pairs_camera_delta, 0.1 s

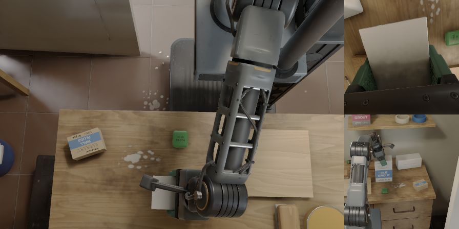R 12 174 744, -37 18 91, 4 -98 21, 70. Camera 924, 1 -22 -98

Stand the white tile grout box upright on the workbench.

position x=+0 y=-1 z=-6 rotation rx=+0.2 ry=+0.0 rz=+0.0 grip=-10
